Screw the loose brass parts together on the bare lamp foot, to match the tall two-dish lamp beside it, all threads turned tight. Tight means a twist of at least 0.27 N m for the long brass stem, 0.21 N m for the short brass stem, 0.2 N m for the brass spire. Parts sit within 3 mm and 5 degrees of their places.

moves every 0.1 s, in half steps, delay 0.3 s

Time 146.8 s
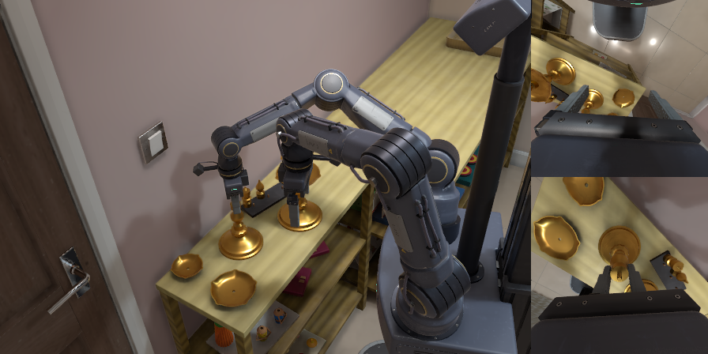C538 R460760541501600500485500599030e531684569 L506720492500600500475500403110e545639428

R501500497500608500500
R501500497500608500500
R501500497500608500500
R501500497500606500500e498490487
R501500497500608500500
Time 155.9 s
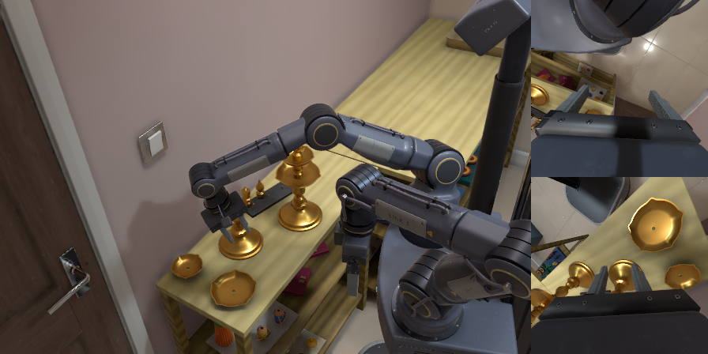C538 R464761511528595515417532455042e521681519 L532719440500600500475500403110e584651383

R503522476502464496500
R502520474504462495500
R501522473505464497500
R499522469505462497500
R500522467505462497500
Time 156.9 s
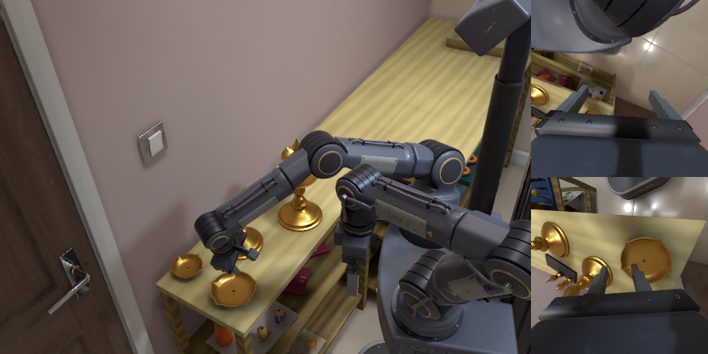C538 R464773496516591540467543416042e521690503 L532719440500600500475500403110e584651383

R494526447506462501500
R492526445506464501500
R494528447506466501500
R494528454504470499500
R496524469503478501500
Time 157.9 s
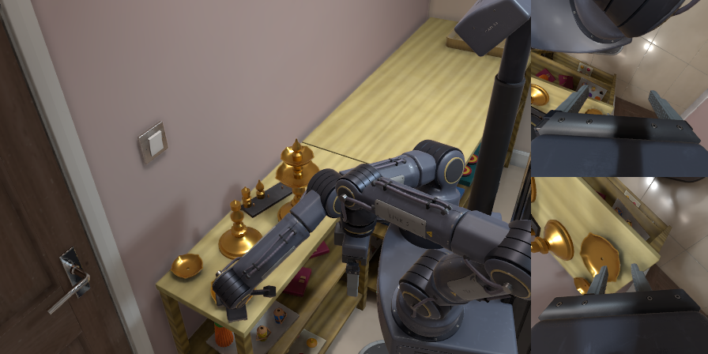C538 R460786475493587550513550414042e524703486 L532719440500600500475500403110e584650383

hold
hold
hold
R502498503 L502498503
hold
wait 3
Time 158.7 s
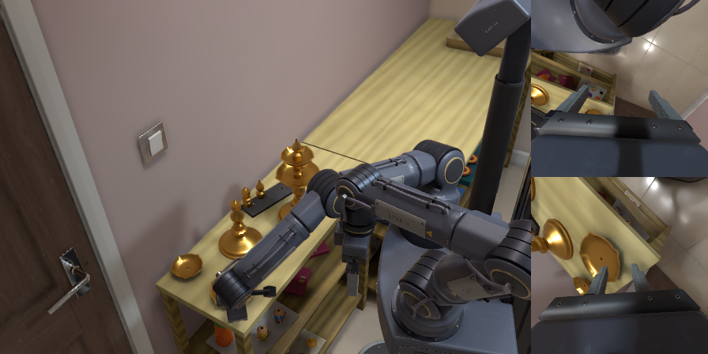C538 R460786475493587550513550415042e524703486 L532719440500600500475500403110e584650383

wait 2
R500506507500500500474
R496516515
R494528521
R495534522
R498530518
R500520514
hold
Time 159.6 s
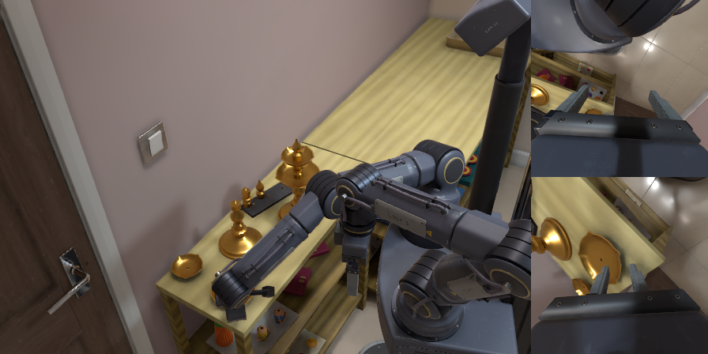C538 R459790478493586550513550415022e523706487 L532719440500600500475500403110e584650383

hold
hold
R503498501500502500484
hold
hold
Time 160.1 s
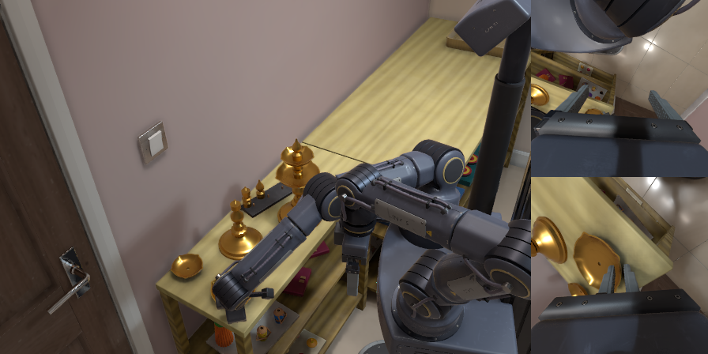C538 R459794480493586550513550415016e522707488 L532719440500600500475500403110e584650383

hold
hold
hold
R501496502
R501486502499500503500
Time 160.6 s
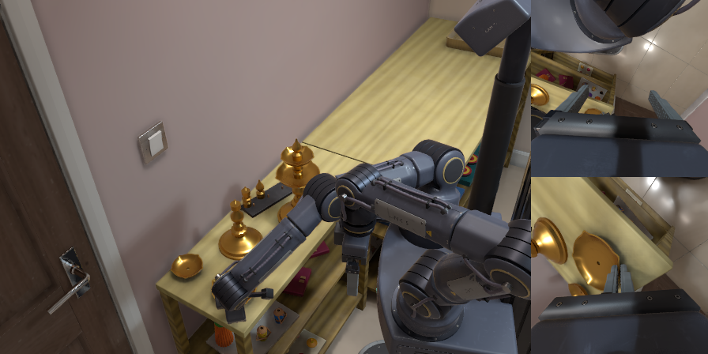C538 R459794480494586550513550414005e522708488 L532719440500600500475500403110e584650383

R501472502
R504454507
R507440514
R508424531
R512412547e509416539
R514404558
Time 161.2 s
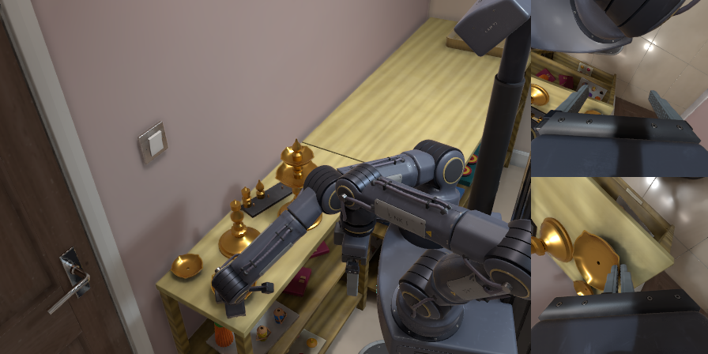C538 R459788481493587549512550414005e523703489 L532719440500600500475500403110e584650383

R515404562502500499500
R510406563
R507406565
R500412569
R494418578
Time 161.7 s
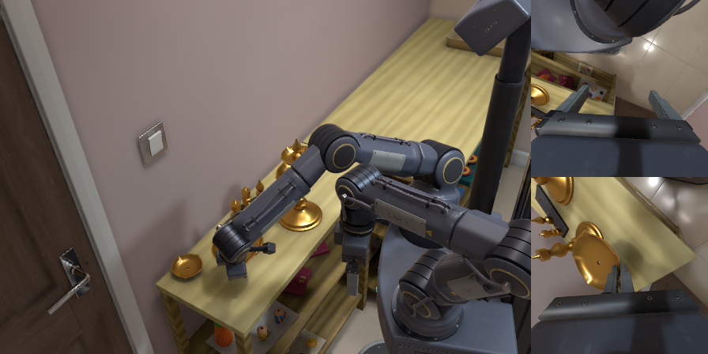C538 R462762496493587549513550414005e528677502 L532719440500600500475500403110e584650383

R498434588
R504450596
R507476587
R508500567
R506514542
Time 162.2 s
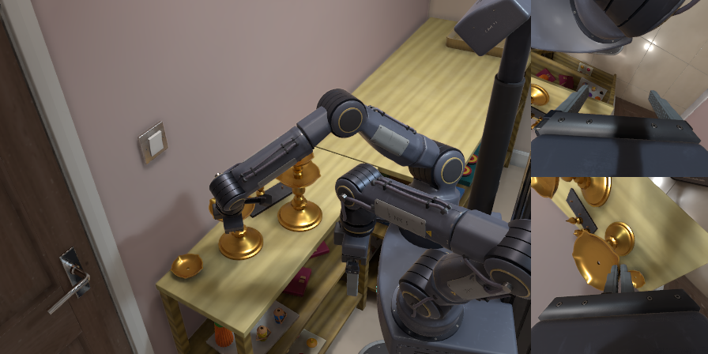C538 R461744517493587549513550414005e534664515 L532719440500600500475500403110e584650383

R503520519
R503514505
hold
hold
hold
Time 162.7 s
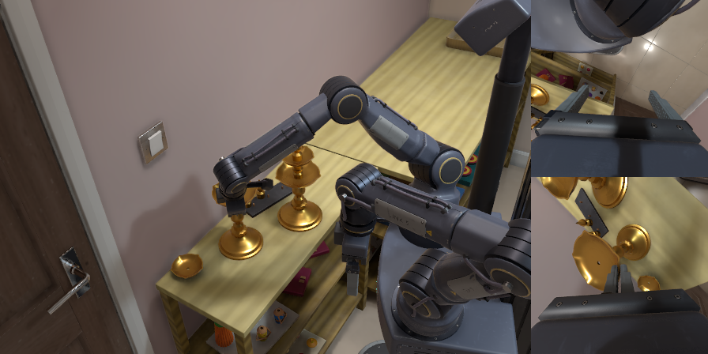C538 R462747527493587549513550414005e534663520 L532719440500600500475500403110e584650383

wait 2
R500502500503500498500
R499506498504500495500
R499510498
R500510500
R501510502
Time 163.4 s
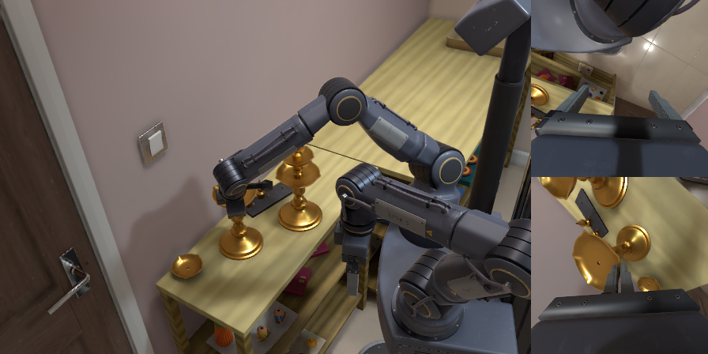C538 R462748527495586550513550415005e533664519 L532719440500600500475500403110e584650383

R503512501
R503514501
R503514501
hold
R503500501
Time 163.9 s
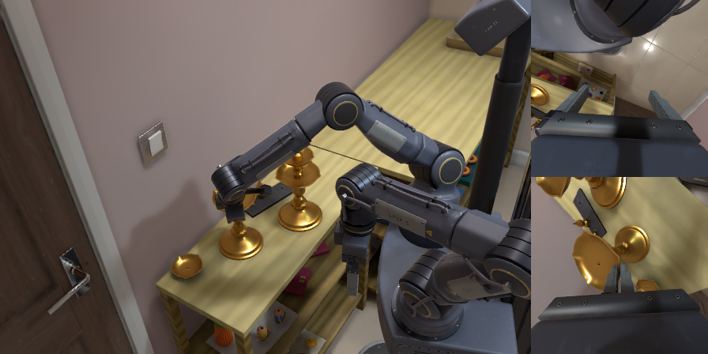C538 R462751527495586550514551415005e531665519 L532719440500600500475500403110e584650383

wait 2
R503498501500500500540
R503498501500500500540
R501498502502500499540
R501496502502500499540
R503498501500500500535
hold
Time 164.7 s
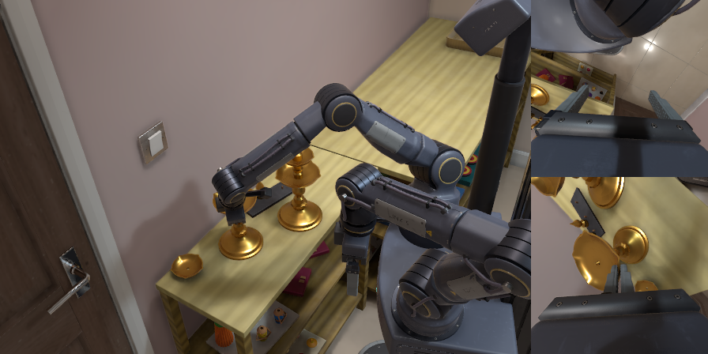C538 R462753527495587550514550415005e531666519 L532719440500600500475500403110e584650383

hold
hold
R503494498
R503484491
R504470488
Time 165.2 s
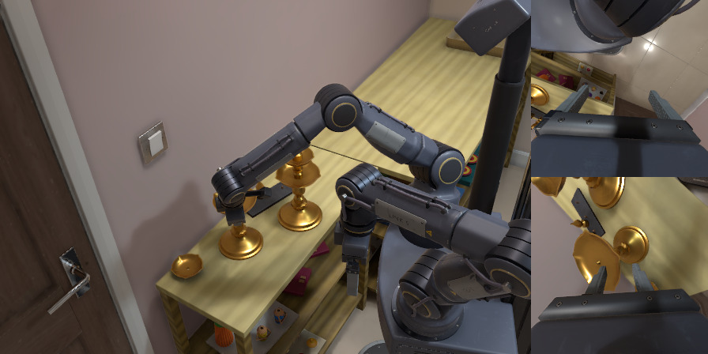C538 R462753527495586550514550415046e531666519 L532719440500600500475500403110e584650383

R508458490498502501500
R515458509496504501500
R524464539494504499500
R532476570493506500500
R537486593493506500500
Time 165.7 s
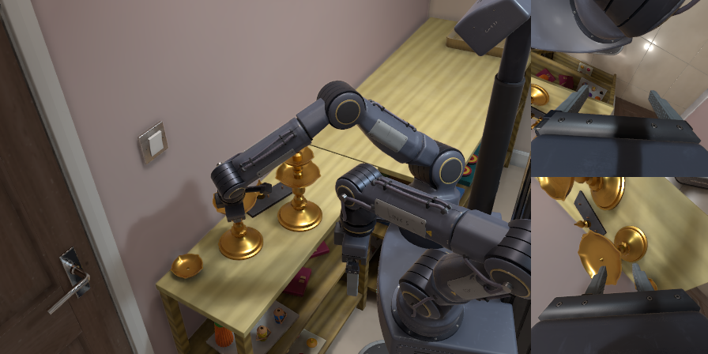C538 R462746525496587549513550414046e533664518 L532719440500600500475500403110e584650383

R541492602493506500500
R540496601494504499500
R538500597494506499500
R532510592493506500500
R514526587490508499500
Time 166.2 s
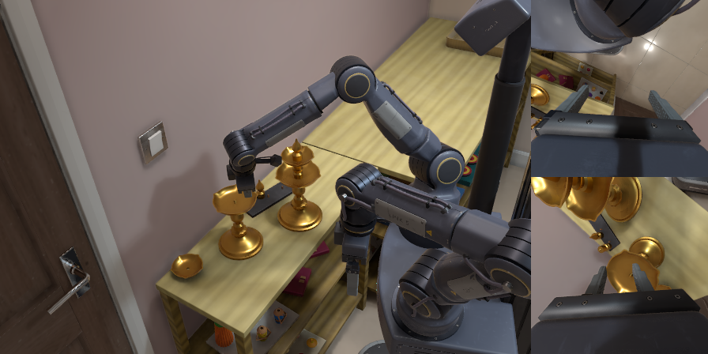C538 R471742546498590544509544411046e541656531 L532719440500600500475500403110e584650383

R492546582486510500500
R474560573479514502500
R467564563475520502500
R466564554472524504500
R470560541470524505500
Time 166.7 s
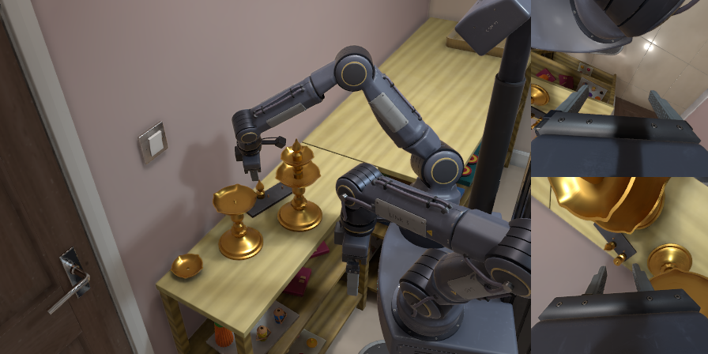C538 R474749569502594535502535406046e543656545 L532719440500600500475500403110e584650383

R477554530473520506500
R483552521474520508500
R488542510478516507500
R496528505486512504500
R500514500492506503500
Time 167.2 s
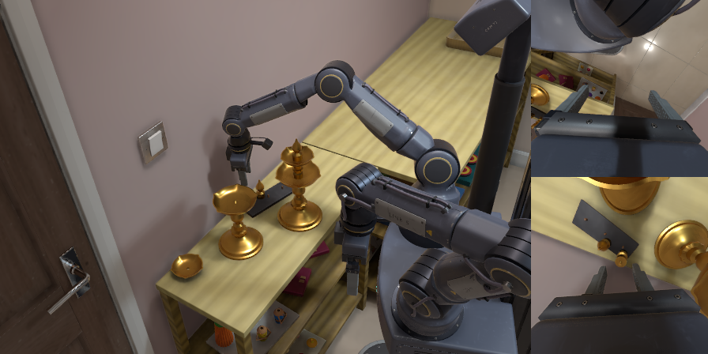C538 R466766581503600509482510402046e534672560 L532719441500600500475500403110e584650383

hold
hold
hold
hold
hold
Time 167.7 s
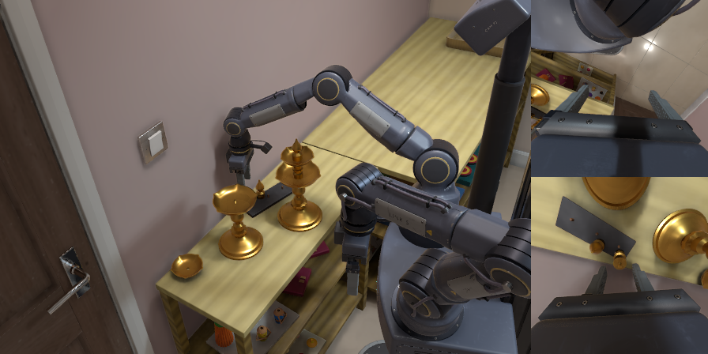C538 R465771582500600500474500403046e533678565 L532719441500600500475500403110e584650383

R501500497
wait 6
R502510499
R502524499
R503538501
R503544501
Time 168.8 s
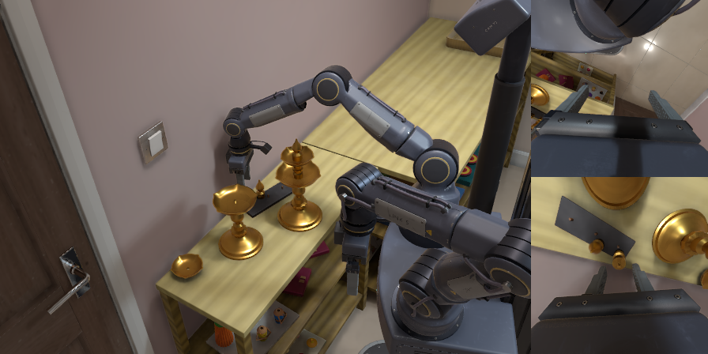C538 R464772582500600500475500403046e533678565 L532719441500600500475500403110e584650383

R503538501
R503526501
hold
R502502499
hold
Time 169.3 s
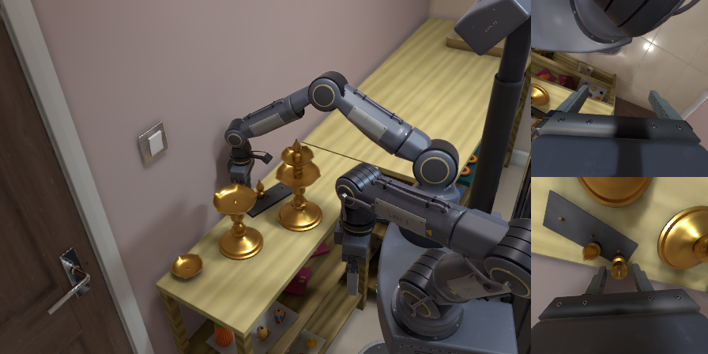C538 R465782582500600500475500403046e530683566 L532719441500600500475500403110e584650383

hold
R502498499501500502460
R502498499501500502460
R501498502500500500460
R501498502
hold
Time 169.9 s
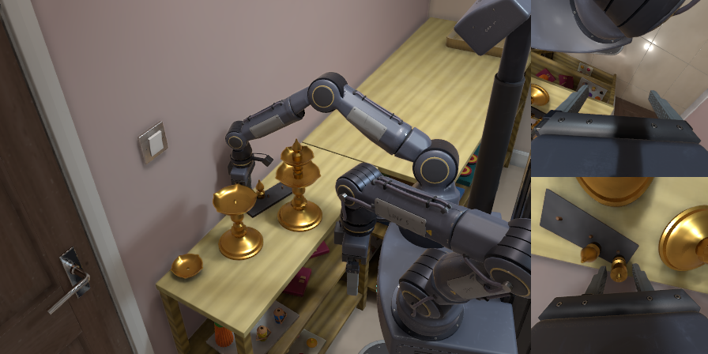C538 R465783581500600500475500403046e530683566 L532719441500600500475500403110e584650383

R502498499500500500465
hold
hold
R502492499
R502480499
R502460496500494500500
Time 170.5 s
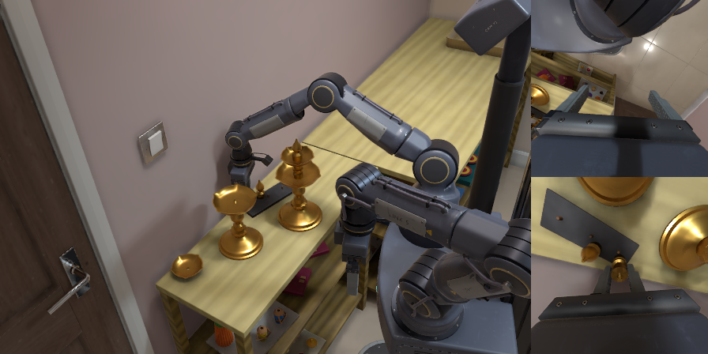C538 R464783582500600500474500403028e530683566 L532719441500600500475500403110e584650383

R503442491500486500500
R503424483500476500500
R503410476500468500500
R505402468500464500500
R506406465500464500500
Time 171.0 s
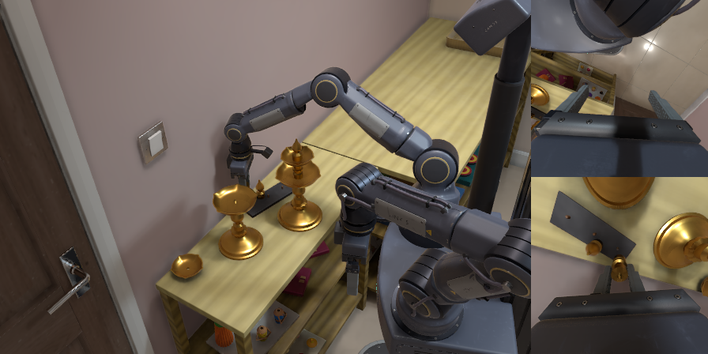C538 R465771580500600500484500401028e533677565 L532719441500600500475500403110e584650383

R503406462500462500500
R501408458500464500500
R499414451500464500500
R496428443500466500500
R488450431500466500500
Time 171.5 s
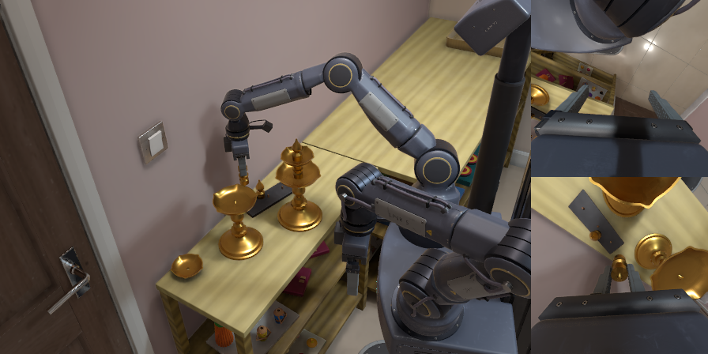C538 R465746570500600500518500402028e540665561 L532719441500600500475500403110e584650383

R482474418500466500500
R483496413500468500500
R485506416500468500500
R492510433500474500500
R497512459498484501500
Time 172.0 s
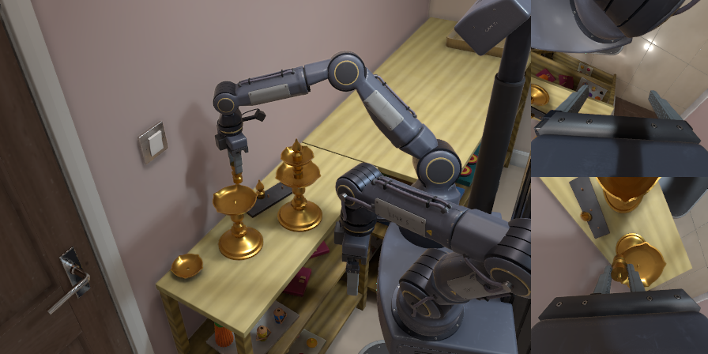C538 R462736551500600500548500412028e539663553 L532719440500600500475500403110e584650383

R500510481498492501500
hold
hold
R503498501500500500500
hold
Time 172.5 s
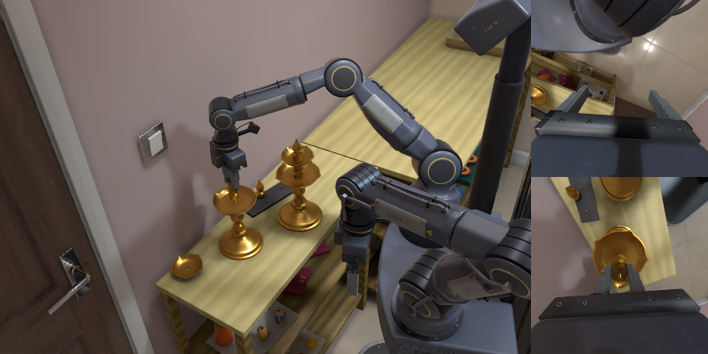C538 R460738541500600500560500420028e536664550 L532719440500600500475500403110e584650383

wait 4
R504502502
R504508502
R504510502
R503510501
R503510501
R503512501500506500500e494508506
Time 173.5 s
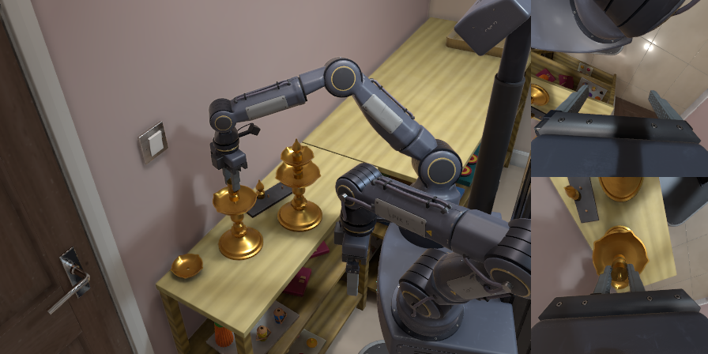C538 R460740541500600500560500420028e536664550 L532719440500600500475500403110e584650383

R503506501500542500500
R503502501500580500500
R503502501500598500500
R503502501500604500500
R502502499500604500500
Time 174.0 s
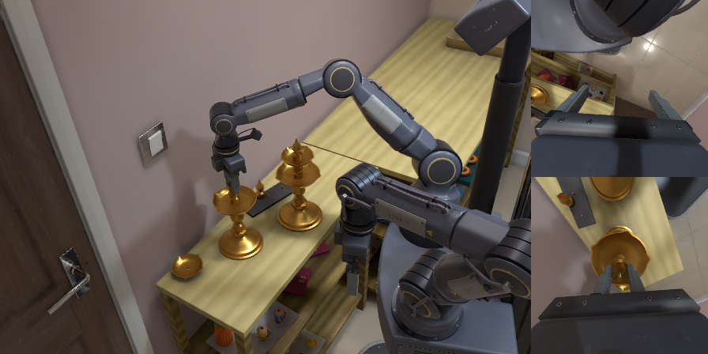C538 R460742541500600500535500406028e536664550 L532719440500600500475500403110e584650383

R502502499500606500500
R502502499500602500500
R502502499500604500500
R502502499500604500500
R502502499500604500500
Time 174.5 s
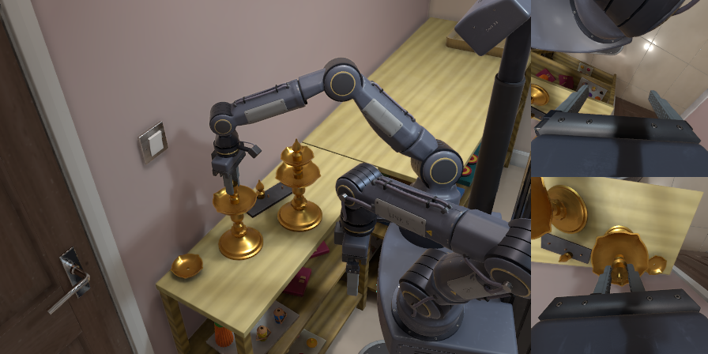C538 R460742541500600500443500418028e536662544 L532719440500600500475500403110e584650383

R502502499500604500500
R502502499500602500500
R502502499500602500500
R500502500500606500500
R500502500500604500500
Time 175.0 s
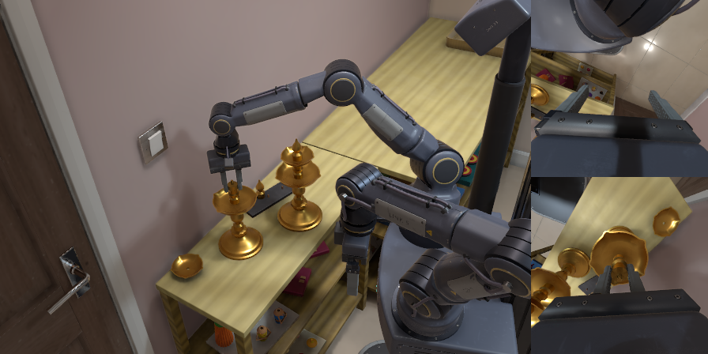C538 R460742541500600500401500488028e536661539 L532719440500600500475500403110e584650383

R500502500500602500500
R500502500500604500500
R500502500500604500500
R500502500500606500500
R500502500500596500500
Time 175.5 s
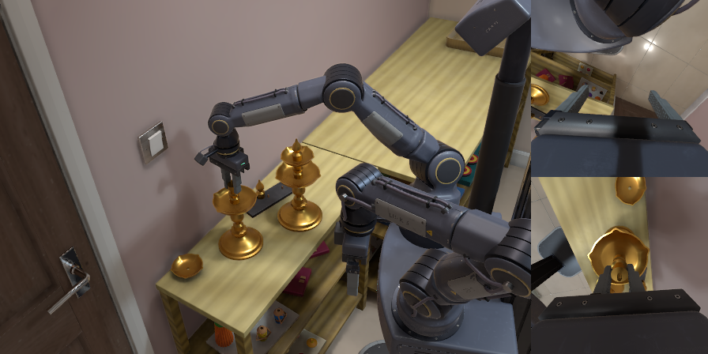C538 R460742541500600500440500580028e535661531 L532719440500600500475500403110e584650383

R500502500500562500500
hold
hold
hold
R500502500500500500512
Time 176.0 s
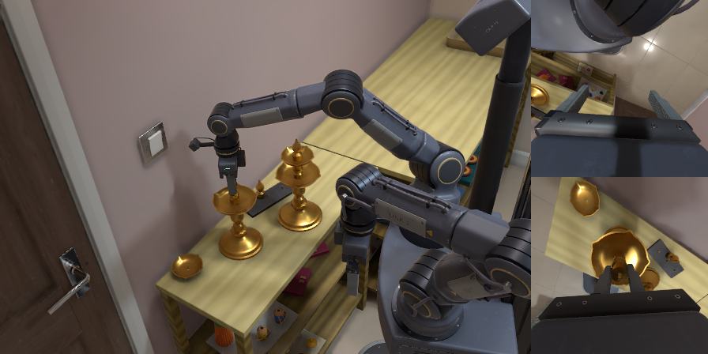C538 R460742541500600500501500600028e534662526 L532719440500600500475500403110e584650383

hold
hold
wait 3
R506498501500476500500
R503498501500430500500
R503498501498398501500
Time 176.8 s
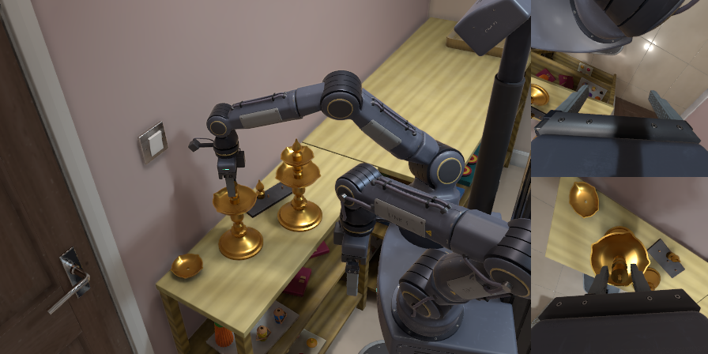C538 R460743541500600500502500600040e534662526 L532719440500600500475500403110e584650383

R503498501498388501500
R504498502500388500500
R503498501500386500500
R502498499500386500500
R503498501500388500500
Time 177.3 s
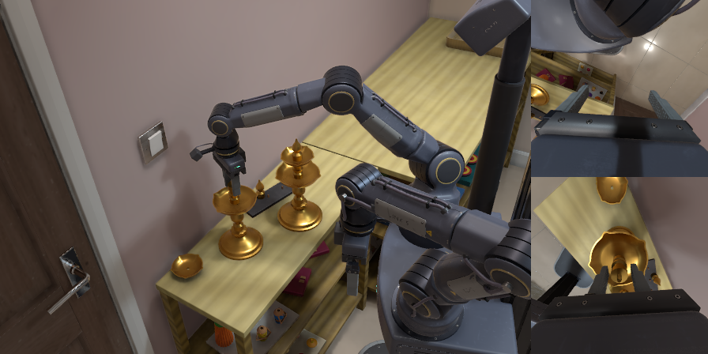C538 R460743541500600500434500575040e535661532 L532719440500600500475500403110e584650383

R503498501500390500500
R503498501500390500500
R503498501500388500500
R503498501500388500500
R503500501500386500500
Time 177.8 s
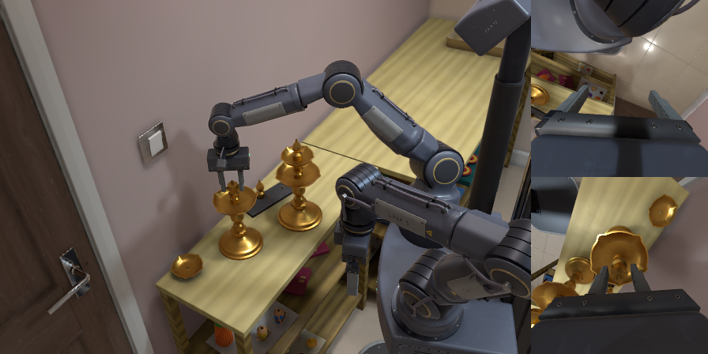C538 R460743541500600500400500490040e535661538 L532719440500600500475500403110e584650383

R503500501500388500500
R503498501500386500500
R503498501500388500500
R502498499500388500500
R502498499500386500500
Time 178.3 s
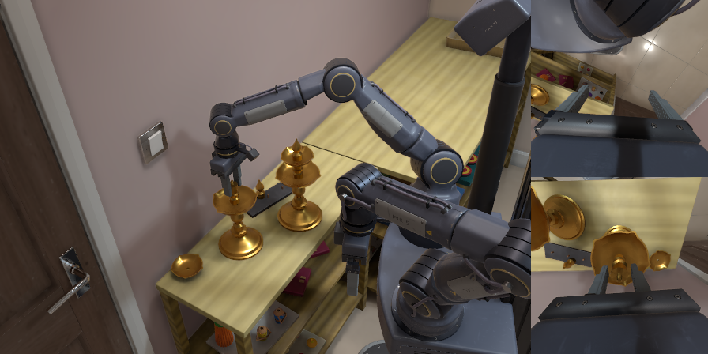C538 R460743541500600500468500405040e536663546 L532719440500600500475500403110e584650383

R501498502500388500500
R503498501500388500500
R503498501500388500500
R503498501500388500500e499516527
R503500501500386500500
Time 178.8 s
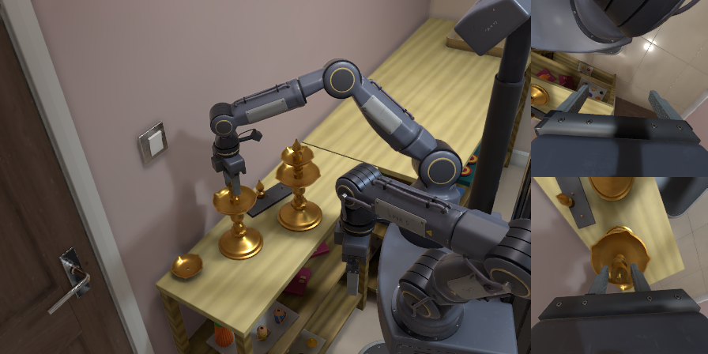C538 R460742541500600500565500424040e536665551 L532719440500600500475500403110e584650383

R503500501500386500500
R502498499500388500500
R502498499500386500500
R503500501500386500500
R503498501500384500500
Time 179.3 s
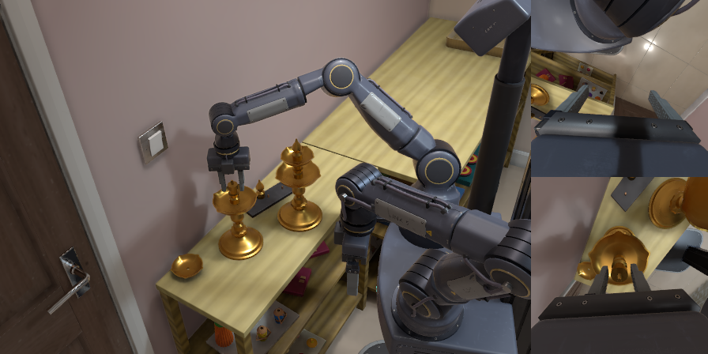C538 R460742541500600500599500517040e535669557 L532719440500600500475500403110e584651383

R503498501500412500500
R502498499498458501500
hold
hold
R503498501500500500460
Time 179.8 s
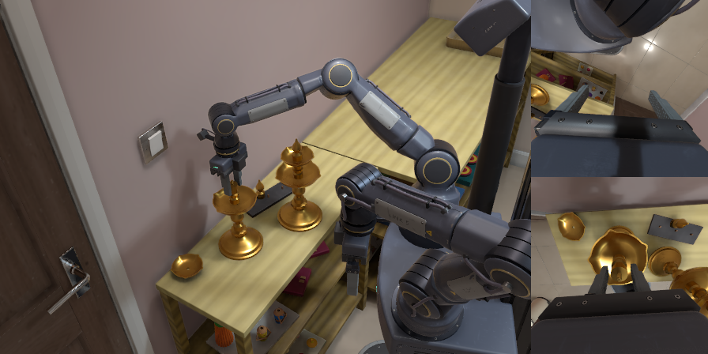C538 R460742541500600500550500587040e535671561 L532719440500600500475500403110e584651383

hold
hold
hold
hold
hold
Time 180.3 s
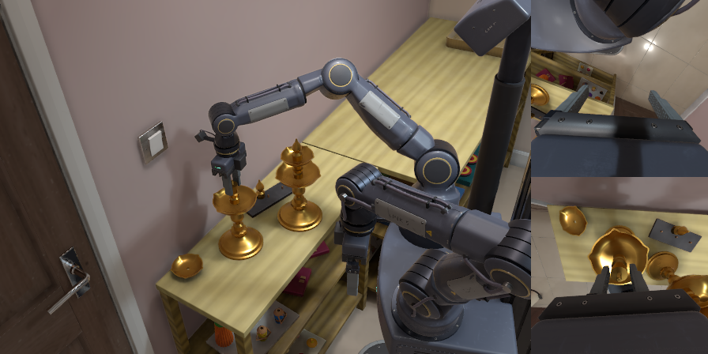C538 R460742541500600500545500589028e535671561 L532719440500600500475500403110e584651383

R503498501500508500500
R503498501500546500500
R503500501500588500500
R503500501500610500500
R503500501500614500500
R503500501500612500500
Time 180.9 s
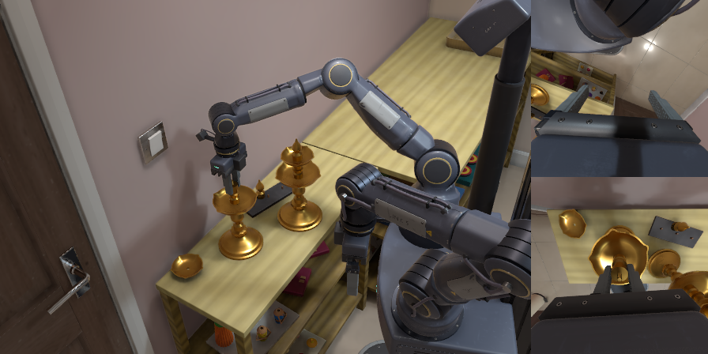C538 R460742541500600500556500583028e535671560 L532719440500600500475500403110e584651383

R503500501500614500500
R503500501500612500500
R503500501500614500500
R503500501500612500500
R504500499500612500500
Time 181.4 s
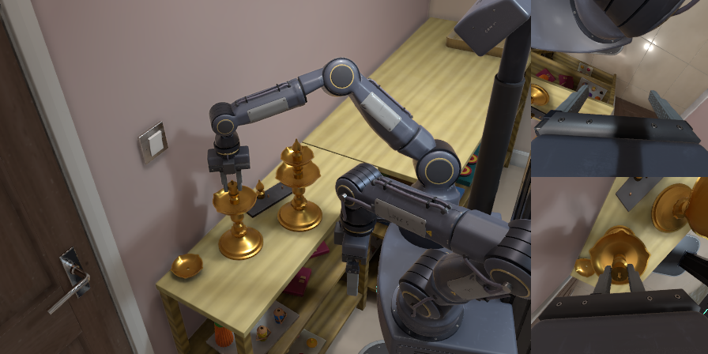C538 R460742541500600500599500484028e536666554 L532719440500600500475500403110e584651383

R504500499500612500500
R504500499499612498500e497494485
R504500499499614498500
R504500499500612500500
R504500499500612500500
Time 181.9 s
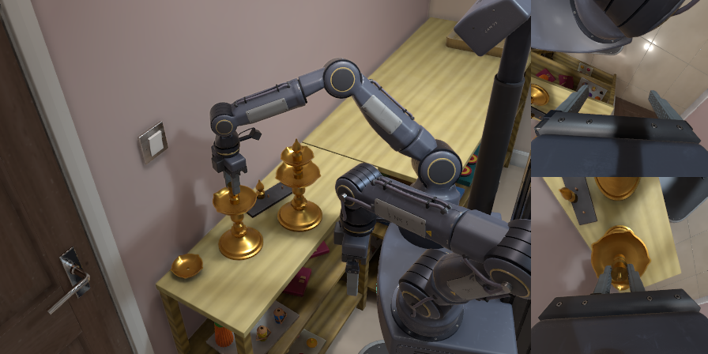C538 R460742541500600500537500407028e536664549 L532719440500600500475500403110e584650383

R504500499500614500500
R504500499500612500500
R503500498500612500500
R503500498500612500500
R503500498500610500500
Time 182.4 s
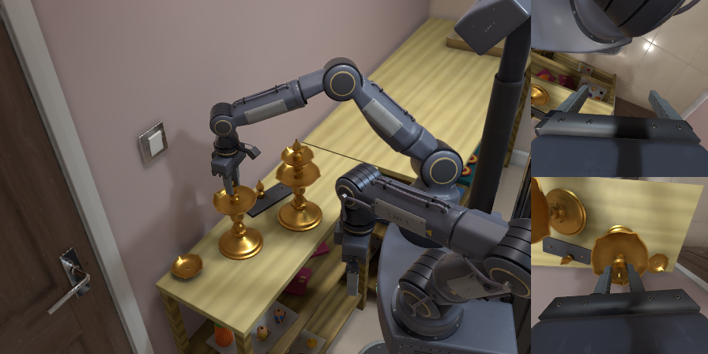C538 R460742541500600500438500422028e536662543 L532719440500600500475500403110e584650383

R503500498500610500500
R503500498500612500500
R503500498500614500500
R503500498500614500500
R502500499500612500500
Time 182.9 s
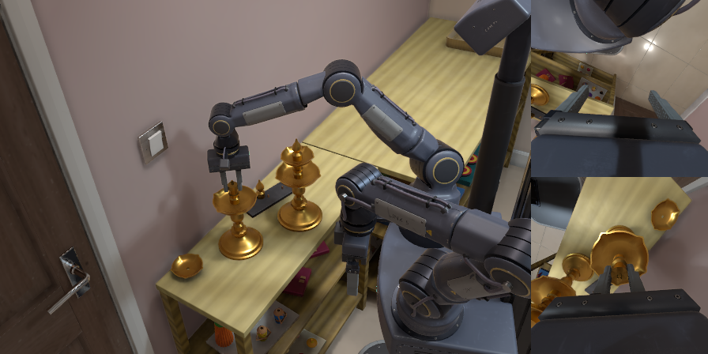C538 R460742541500600500401500513028e535661535 L532719440500600500475500403110e584650383

R502500499500612500500
R502500499500614500500
R502500499500606500500
R502500499500566500500
hold
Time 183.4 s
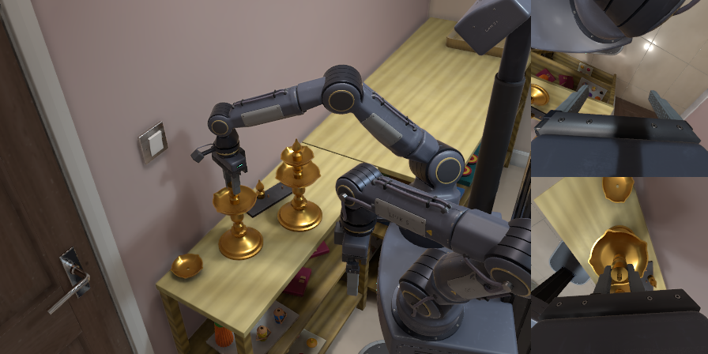C538 R460743541500600500451500587028e534661530 L532719440500600500475500403110e584650383

R502500499500504500500
hold
R502500499500500500512
hold
hold
hold
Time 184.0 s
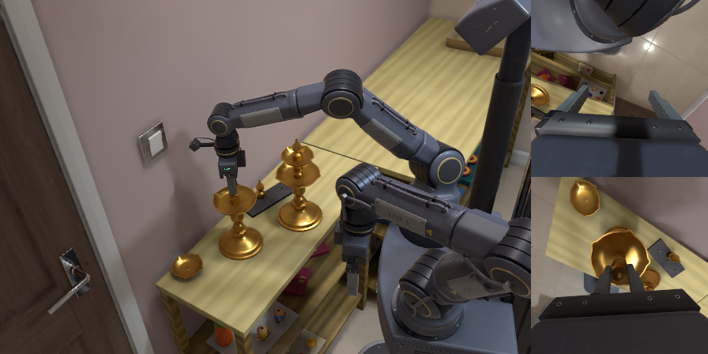C538 R460743541500600500501500600028e534662526 L532719440500600500475500403110e584650383

R504498502500492500500
R504498502500454500500
R502498503500412500500
R501498502500390500500
R503498501498386501500
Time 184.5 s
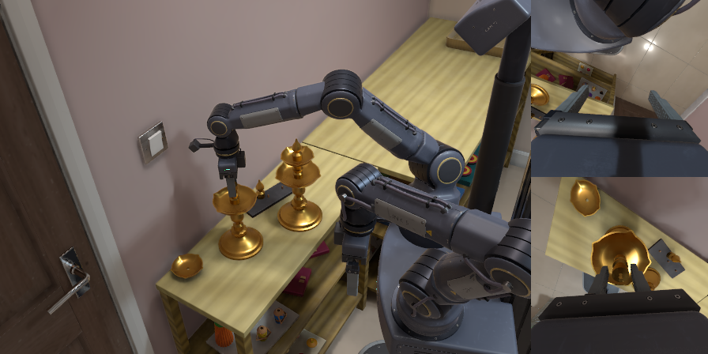C538 R460743541501600500495500600040e534662527 L532719440500600500475500403110e584650383

R503498501498388501500
R503498501500390500500
R502500499500386500500
R503498501500386500500
R501498502500388500500
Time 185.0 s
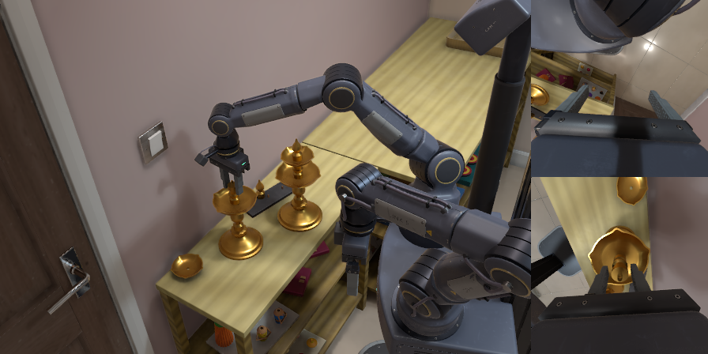C538 R460743541500600500419500559040e535661533 L532719440500600500475500403110e584650383

R503498501500386500500
R503500501500386500500
R503498501498388501500
R503498501498386501500
R503498501500388500500
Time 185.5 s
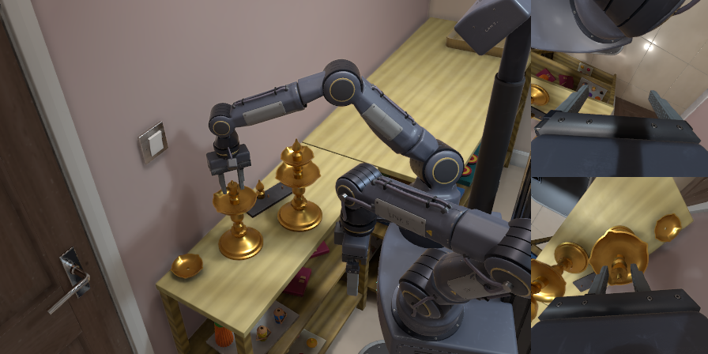C538 R460743541500600501409500459040e535662540 L532719440500600500475500403110e584650383

R503498501500388500500
R500498500500388500500
R501500502500388500500
R502500499500386500500
R503498501500386500500e499514527
